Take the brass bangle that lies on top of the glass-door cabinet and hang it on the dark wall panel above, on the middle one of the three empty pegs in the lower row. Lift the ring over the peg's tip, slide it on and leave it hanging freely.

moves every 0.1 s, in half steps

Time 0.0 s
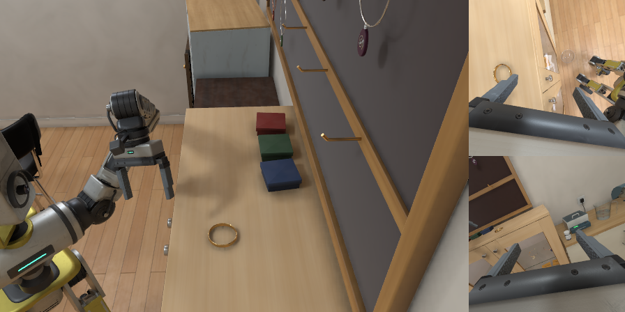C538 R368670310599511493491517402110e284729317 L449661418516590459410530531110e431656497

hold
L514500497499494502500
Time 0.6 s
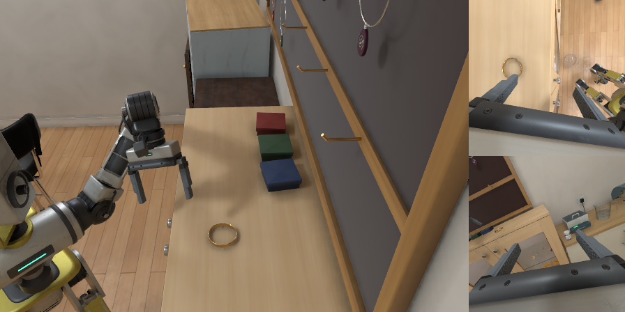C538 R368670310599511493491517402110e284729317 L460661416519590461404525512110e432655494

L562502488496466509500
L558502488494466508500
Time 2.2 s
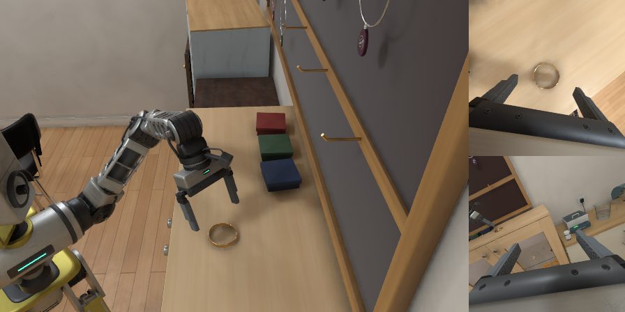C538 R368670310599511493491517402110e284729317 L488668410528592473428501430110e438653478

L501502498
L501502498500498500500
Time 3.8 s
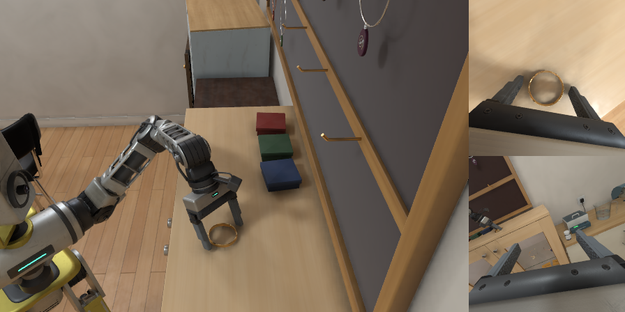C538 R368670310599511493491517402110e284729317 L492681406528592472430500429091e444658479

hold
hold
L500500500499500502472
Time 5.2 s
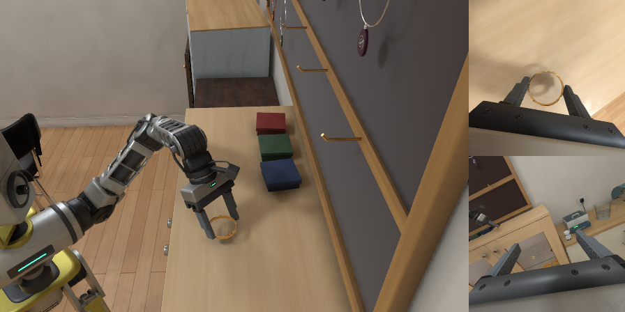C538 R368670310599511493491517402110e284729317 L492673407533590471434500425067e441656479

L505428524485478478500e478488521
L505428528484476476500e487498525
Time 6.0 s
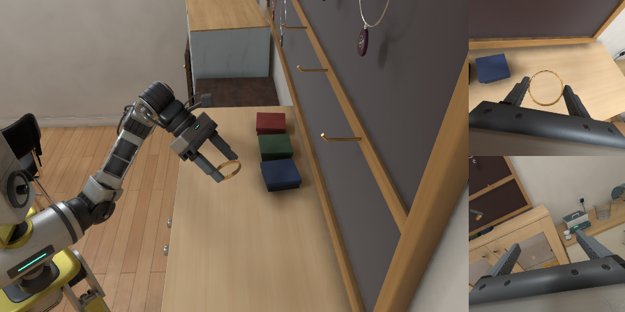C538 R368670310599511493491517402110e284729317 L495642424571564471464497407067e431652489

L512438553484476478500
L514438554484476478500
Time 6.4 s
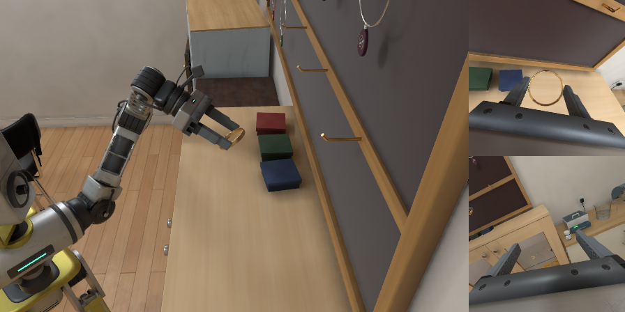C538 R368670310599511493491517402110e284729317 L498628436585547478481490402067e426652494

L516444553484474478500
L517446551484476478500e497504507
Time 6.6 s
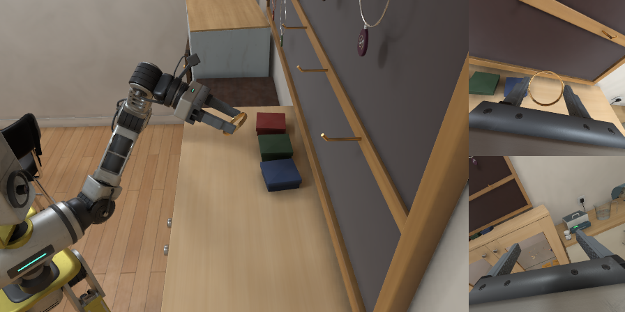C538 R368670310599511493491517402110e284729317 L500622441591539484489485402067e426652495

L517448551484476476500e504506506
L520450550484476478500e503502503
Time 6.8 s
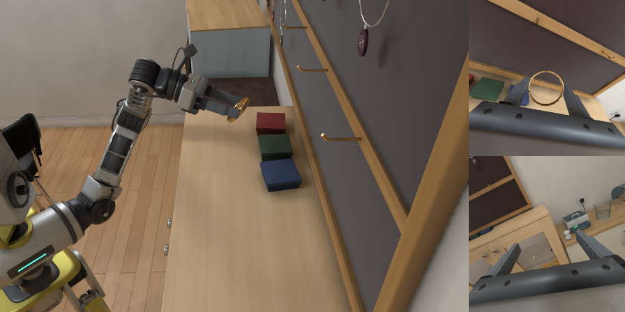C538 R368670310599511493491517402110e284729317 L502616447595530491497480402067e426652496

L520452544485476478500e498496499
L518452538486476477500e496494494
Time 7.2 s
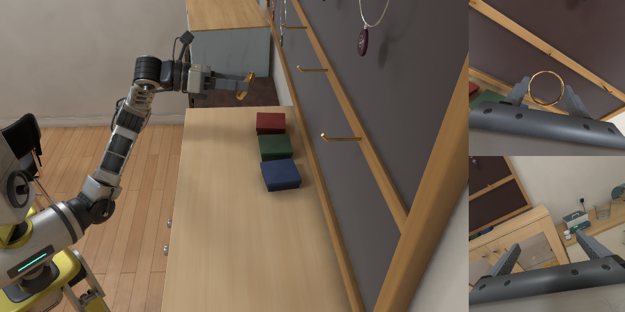C538 R368670310599511493491517402110e284729317 L506606456599513506510468406067e426652494

L517464521486480481500e512496481
L515470515488482482500e512496481
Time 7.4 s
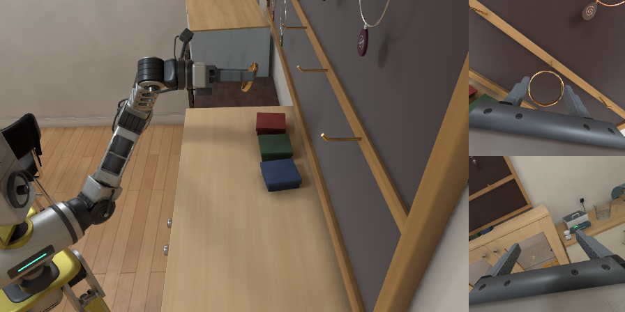C538 R368670310599511493491517402110e284729317 L508602458599507513515462409067e427651492

L513476510491486485500e512498481
L511482505492488488500e512498483
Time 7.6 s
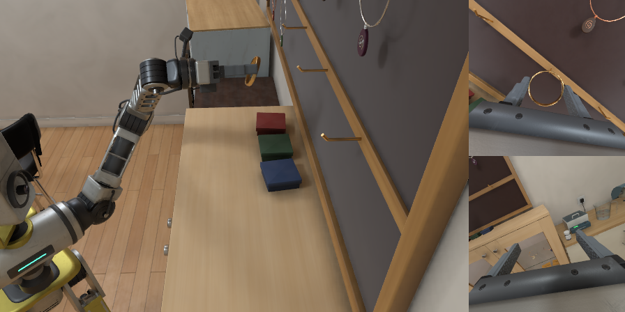C538 R368670310599511493491517402110e284729317 L510600459598501519517458411067e428651490

L508486501495492491500e508498486
L504492502496494494500
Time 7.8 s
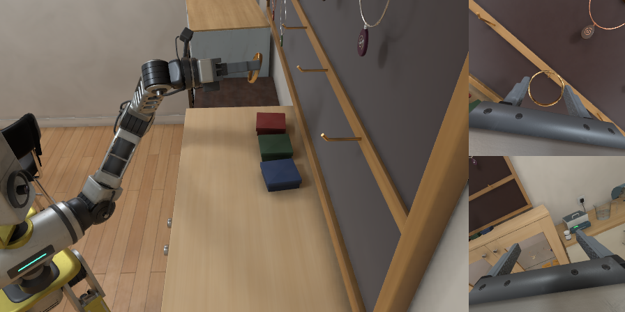C538 R368670310599511493491517402110e284729317 L511598460598498522519455413067e429651489

L502496501
L502498501
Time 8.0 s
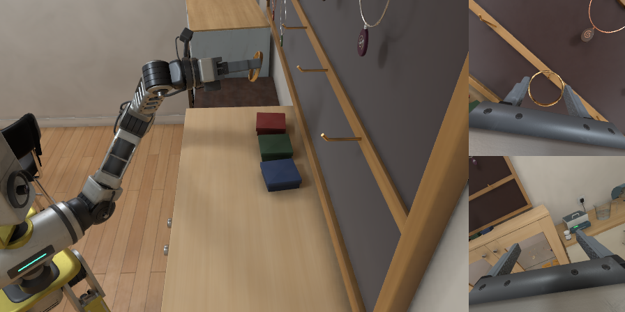C538 R368670310599511493491517402110e284729317 L511597460597497523520454414067e429651488

L502498501500498500500
hold
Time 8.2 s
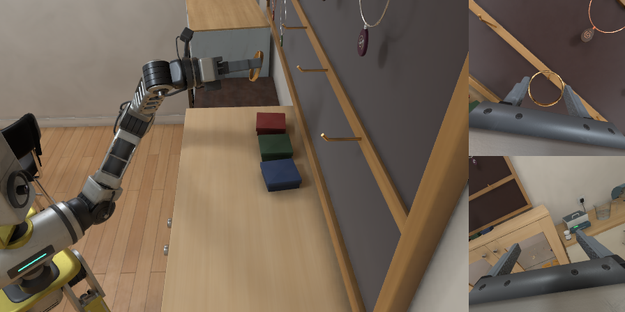C538 R368670310599511493491517402110e284729317 L511597460597497524520454414067e429651488

hold
hold
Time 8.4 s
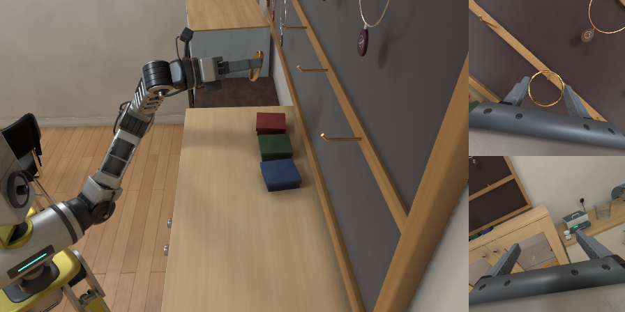C538 R368670310599511493491517402110e284729317 L511597460597497524520454414067e429651488

L528504501499502502500
L557508503498502504500
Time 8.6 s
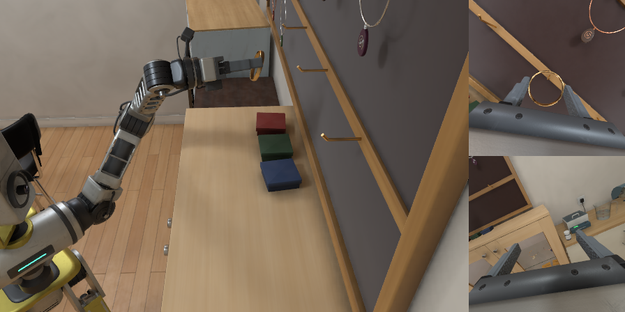C538 R368670310599511493491517402110e284729317 L513597460597498524520453414067e430651487

L575512502498502504500
L574510502498502504500
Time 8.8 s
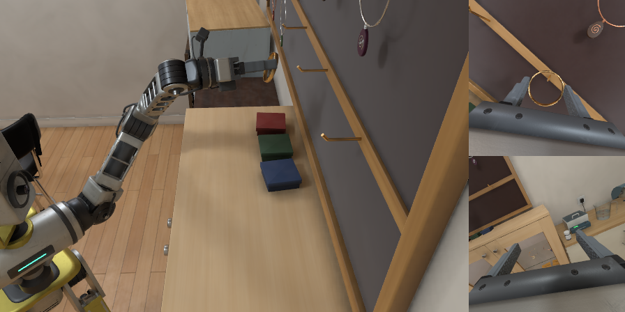C538 R368670310599511493491517402110e284729317 L522599460597500523520453414067e433651483

L567506501499502502500
L563504501
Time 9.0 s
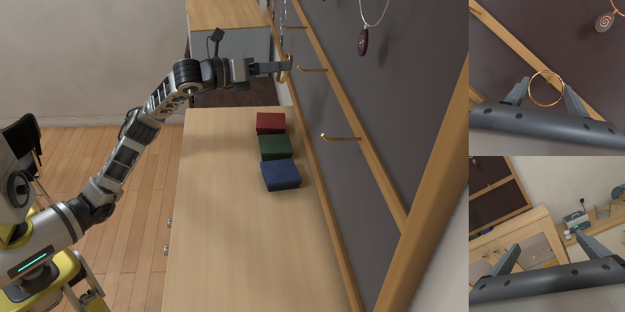C538 R368670310599511493491517402110e284729317 L529600461597501522520453414067e436652478

L556506502
L548510501e534518458
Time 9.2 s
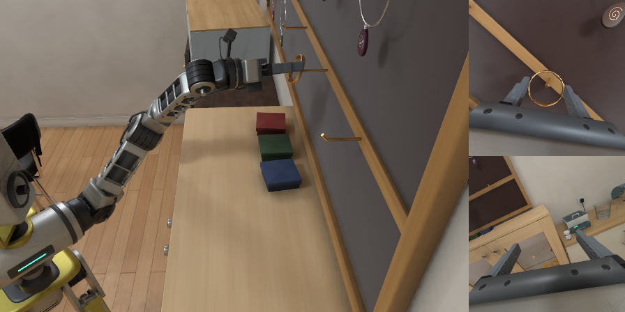C538 R368670310599511493491517402110e284729317 L535600461597501522520453414067e439652472

L538518499e531522479
L531528503e521518503
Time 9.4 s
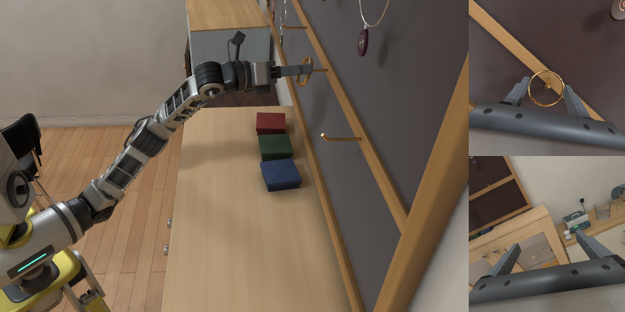C538 R368670310599511493491517402110e284729317 L540602461597501522520453414067e442655469

L516524503e511512520
L505520502e506510527
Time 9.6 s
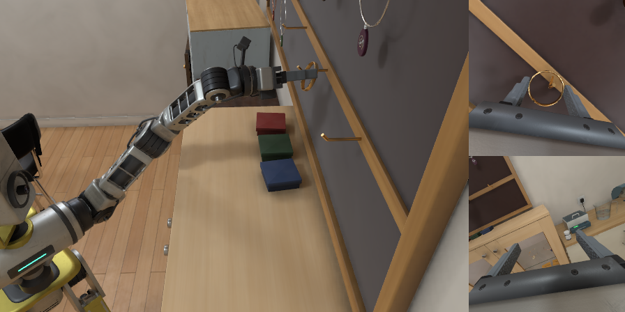C538 R368670310599511493491517402110e284729317 L542605461597501522520453414067e443656471

L500514500e504506521
L500510500
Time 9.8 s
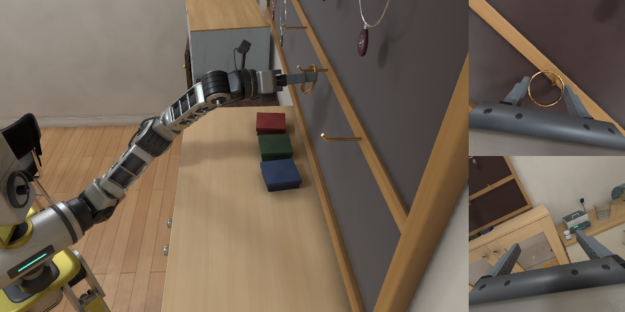C538 R368670310599511493491517402110e284729317 L542607461597501522520453414067e444657474

hold
L500502500
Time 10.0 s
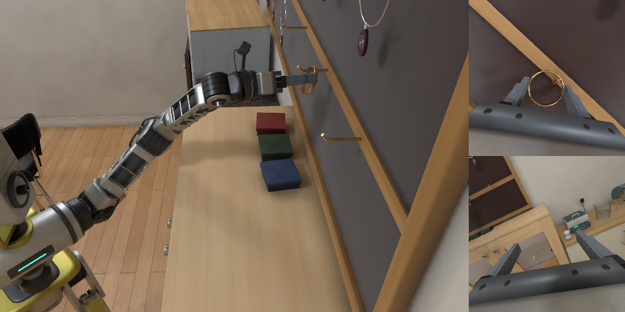C538 R368670310599511493491517402110e284729317 L542607461598501522520453414067e444657474

L500502500499500502500
hold
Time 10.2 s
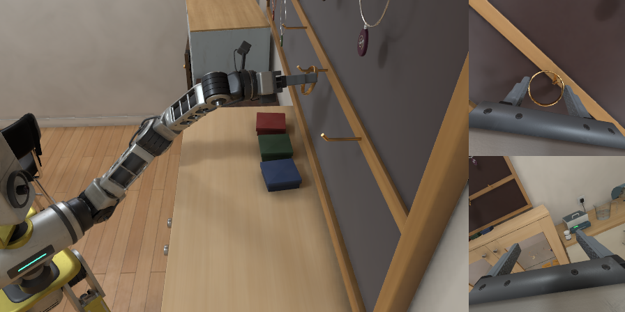C538 R368670310599511493491517402110e284729317 L542607461598501522520453414067e444657474

hold
L500502500500500500525
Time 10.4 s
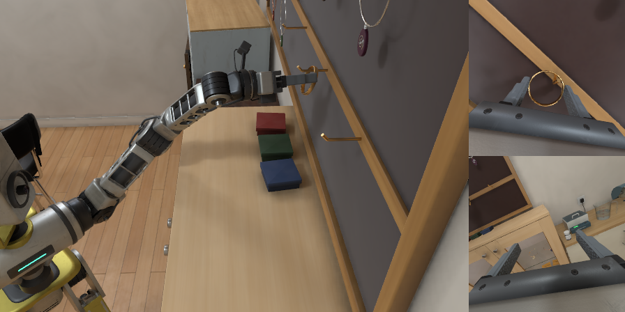C538 R368670310599511493491517402110e284729317 L542607461598501522520453414067e444657474

hold
hold
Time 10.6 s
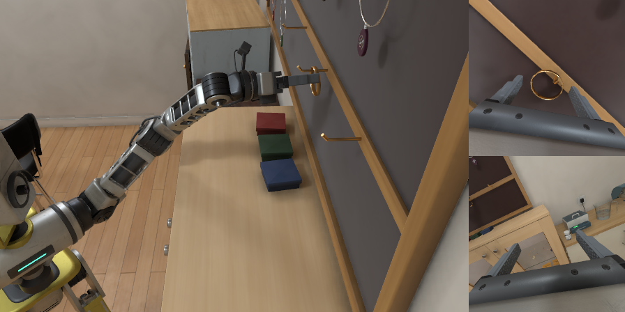C538 R368670310599511493491517402110e284729317 L542607461598501522520453414092e444657475

hold
L496498500
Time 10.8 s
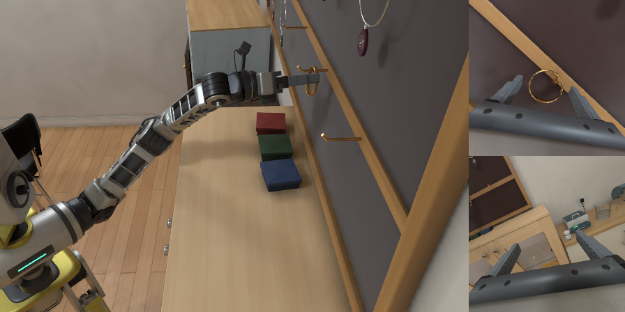C538 R368670310599511493491517402110e284729317 L542607461598501522520453414092e444657475

L478498499
L459498499
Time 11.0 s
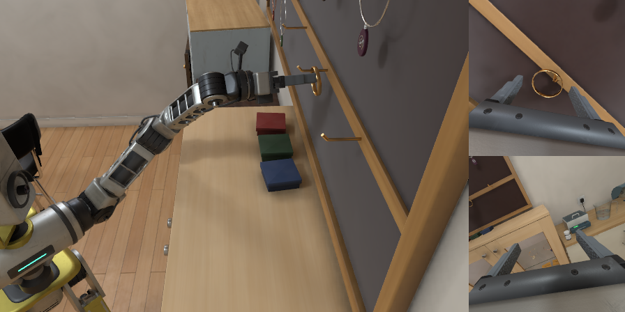C538 R368670310599511493491517402110e284729317 L539607461598501522520453414092e443657476

L439496500
L429494497
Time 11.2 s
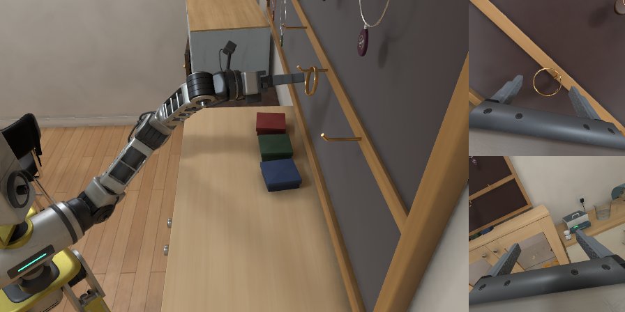C538 R368670310599511493491517402110e284729317 L532607461598501522520453414092e441657482

L425494498
L427494497
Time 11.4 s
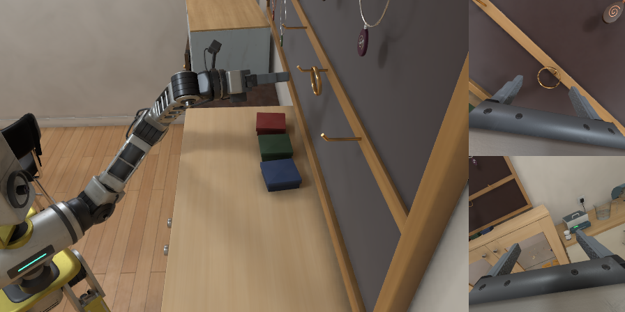C538 R368670310599511493491517402110e284729317 L523606460598501522520453414092e439657487

L437494499
L449494497
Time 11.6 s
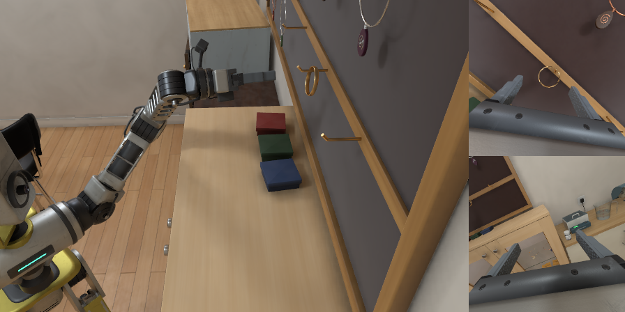C538 R368670310599511493491517402110e284729317 L517605460598501522520453414092e437657490

L470496498
hold
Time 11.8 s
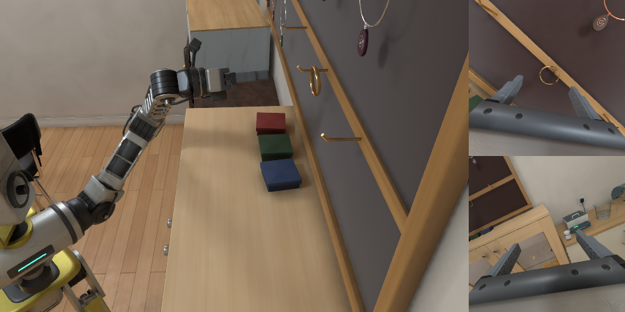C538 R368670310599511493491517402110e284729317 L514605460598501522520453414092e435656491

hold
hold
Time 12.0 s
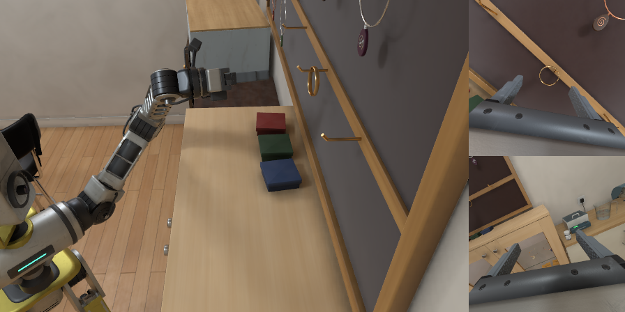C538 R368670310599511493491517402110e284729317 L515605460598501522520453414092e435656491

hold
hold
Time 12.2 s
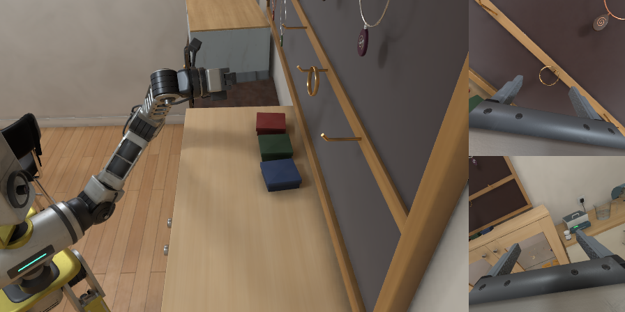C538 R368670310599511493491517402110e284729317 L515605460598501522520453414092e435656491

hold
hold
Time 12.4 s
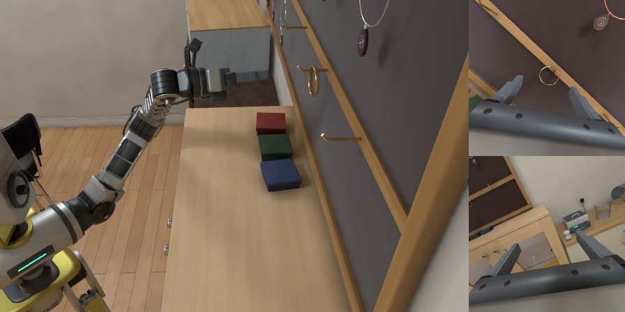C538 R368670310599511493491517402110e284729317 L515605460598501522520453414092e435656491

hold
hold
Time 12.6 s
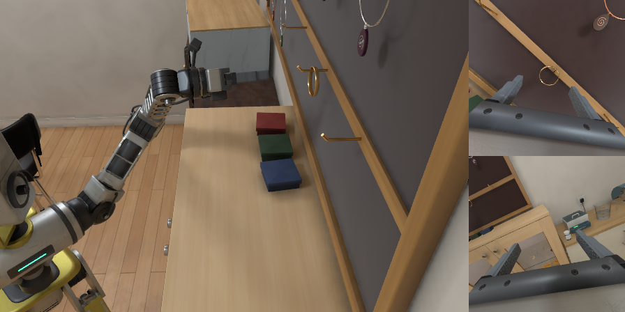C538 R368670310599511493491517402110e284729317 L515605460598501522520453414092e435656491

hold
hold
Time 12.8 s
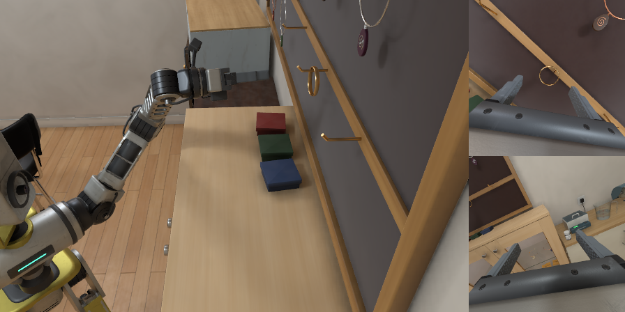C538 R368670310599511493491517402110e284729317 L515605460598501522520453414092e435656491

hold
hold
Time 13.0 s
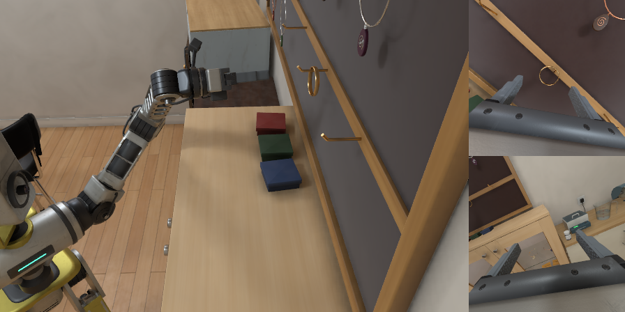C538 R368670310599511493491517402110e284729317 L515605460598501522520453414092e435656491

hold
hold
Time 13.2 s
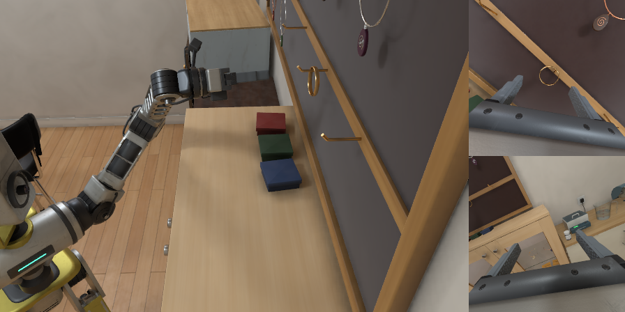C538 R368670310599511493491517402110e284729317 L515605460598501522520453414092e435656491

done
